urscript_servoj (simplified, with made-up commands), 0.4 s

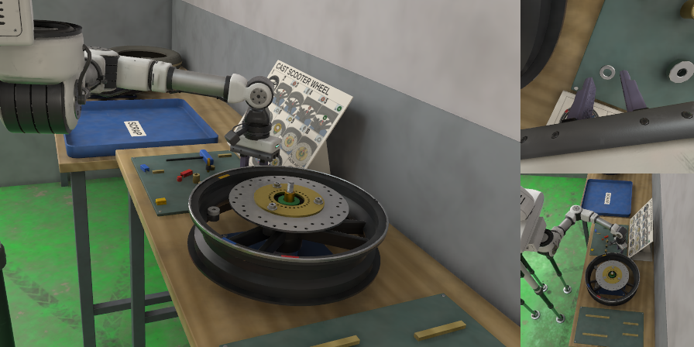R joints -77 85 95 102 96 86 114, 697 214 35, 1 0 -100, -64 77 -1, 36. Torso joints 645. Base. Camera 249 -801 541, 38 83 -40, 92 -38 8
servoj([-1.3370, 1.4869, 1.6542, 1.7834, 1.6710, 1.5012, 1.9912])
rq_move(172)
set_torso([0.645])
set_base([0.000, 0.000, 0.0000])

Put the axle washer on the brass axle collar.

servoj([-1.3363, 1.4624, 1.6885, 1.7746, 1.7011, 1.4727, 1.9935])
set_base([0.000, 0.000, 0.0001])
